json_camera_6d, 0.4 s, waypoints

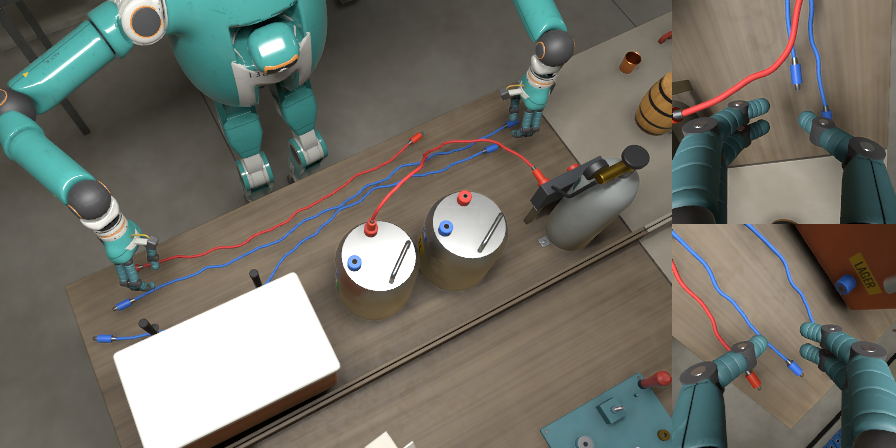R -388 104 1244, 23 63 74, -21 78 -59, 30, tips 0 -24 145, 12 23 147, -12 23 146. L 424 -235 1399, -7 50 86, -18 -86 48, 27, tips 0 22 145, 12 -21 147, -12 -21 146. Base. Camera 2164, 0 -39 -92
{"right": {"position": [-0.388, 0.104, 1.244], "rotation": [0.951, 0.020, -0.309, -0.210, 0.776, -0.595], "gripper": 0.030, "thumb": [0.000, -0.024, 0.145], "index": [0.012, 0.023, 0.147], "middle": [-0.012, 0.023, 0.146]}, "left": {"position": [0.424, -0.235, 1.399], "rotation": [-0.981, 0.127, -0.148, -0.184, -0.857, 0.481], "gripper": 0.027, "thumb": [0.000, 0.022, 0.145], "index": [0.012, -0.021, 0.147], "middle": [-0.012, -0.021, 0.146]}, "base": [0.000, 0.000, 0.000]}

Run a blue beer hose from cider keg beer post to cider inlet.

{"right": {"position": [-0.483, 0.206, 1.272], "rotation": [0.980, 0.156, 0.127, -0.050, 0.801, -0.597], "gripper": 0.030, "thumb": [0.000, -0.024, 0.145], "index": [0.012, 0.024, 0.147], "middle": [-0.012, 0.023, 0.147]}, "left": {"position": [0.411, -0.226, 1.453], "rotation": [-0.809, 0.446, -0.382, -0.577, -0.726, 0.374], "gripper": 0.027, "thumb": [0.000, 0.023, 0.145], "index": [0.012, -0.021, 0.146], "middle": [-0.012, -0.021, 0.146]}, "base": [0.000, 0.000, 0.000]}
